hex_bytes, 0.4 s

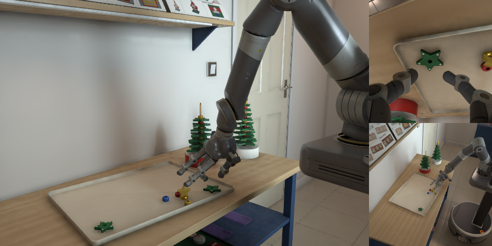R 102 411 1083, -16 93 34, -90 0 -44, 44, tips 0 -35 176, 30 125 157, 0 33 178, -30 124 157. Base. Camera 482, 0 20 98, 100 1 0

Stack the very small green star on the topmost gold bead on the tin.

8A27EE939800800800D3880084B7FF8008008008007A1800800800800800800800
